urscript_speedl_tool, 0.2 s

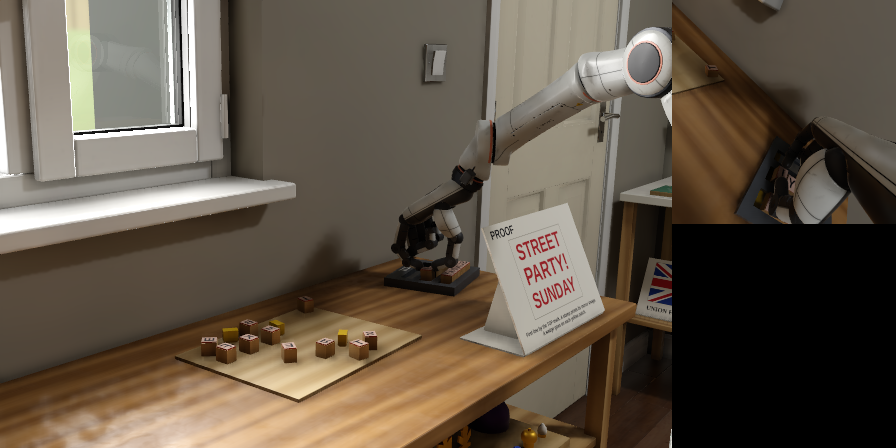R 192 437 1559, 6 100 -6, -89 8 45, 7, tips 25 46 155, 26 85 156, 9 64 89, -15 61 80, -31 59 72. Base. Camera 1218, 0 21 98, 100 -1 0

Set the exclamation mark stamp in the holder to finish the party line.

speedl(in_tool([-0.012, -0.006, 0.007, -0.21, 0.00, -0.01]), a=5)
rq_move(255)
set_thumb([0.000, 0.000, 0.000])
set_index([0.000, 0.000, 0.000])
set_middle([0.000, 0.000, 0.000])
set_ring([0.000, 0.000, 0.000])
set_little([0.000, 0.000, 0.000])
set_base([0.000, 0.000, 0.00])
